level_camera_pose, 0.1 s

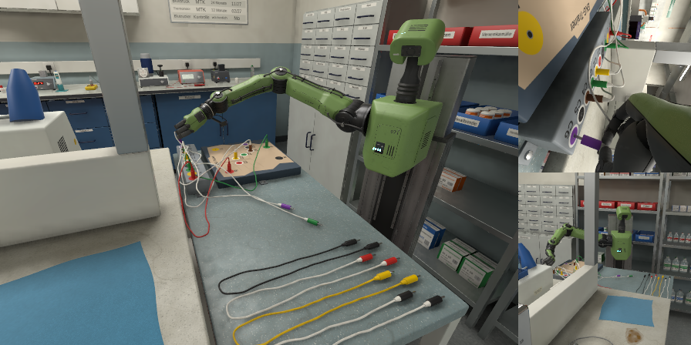R -316 325 951, -85 53 -4, 0 -7 -100, 0, tips 17 38 106, 20 53 108, 7 45 63, -10 43 55. Base. Camera 411, 0 45 89, 100 -1 0
R421581488415553496500493400000t500500500i500500500m500500500r500500500 B500500500

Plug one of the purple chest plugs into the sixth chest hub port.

R423582487416553489508493401000t503514492i502486491
